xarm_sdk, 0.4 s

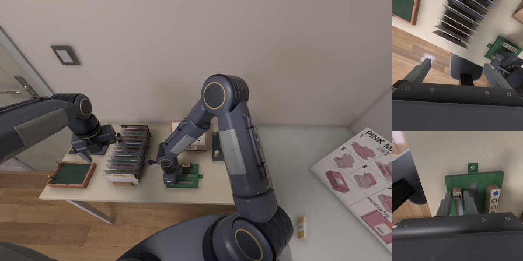R 383 -34 46, 0 0 -100, 93 -36 0, 25. L 445 166 275, 0 0 -100, 0 -100 0, 110. Base. Camera 46 -25 775, 61 -22 -76, -34 -94 0
right.set_servo_cartesian([382.8, -33.9, 45.6, -179.9, 0.0, 68.8])
right.set_gripper_position(192)
left.set_servo_cartesian([444.6, 166.0, 275.4, -180.0, 0.1, 0.0])
left.set_gripper_position(850)
base.move(0.0, 0.0, 0.0)

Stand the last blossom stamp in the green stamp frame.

right.set_servo_cartesian([388.5, -60.8, 74.4, -179.9, 0.0, 71.2])
left.set_servo_cartesian([444.6, 165.9, 275.5, -179.9, 0.0, 0.0])
